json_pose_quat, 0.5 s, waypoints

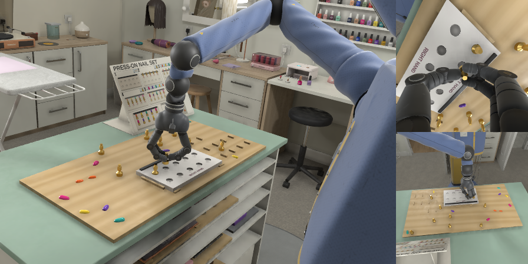R 687 -158 859, 6 2 -100, 89 46 6, 0, tips 0 -13 159, 15 9 160, -15 10 160. Base. Camera 88 861 1443, 40 -83 -37, -88 -47 9
{"arm": {"position": [0.687, -0.158, 0.859], "rotation": [0.019, 0.521, 0.853, 0.024], "gripper": 0.000, "thumb": [0.000, -0.013, 0.159], "index": [0.015, 0.009, 0.160], "middle": [-0.015, 0.010, 0.160]}, "base": [0.000, 0.000, 0.000]}

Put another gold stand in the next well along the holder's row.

{"arm": {"position": [0.684, -0.157, 0.847], "rotation": [0.013, 0.525, 0.851, 0.021], "thumb": [0.000, -0.011, 0.158], "index": [0.015, 0.008, 0.159], "middle": [-0.015, 0.009, 0.159]}}
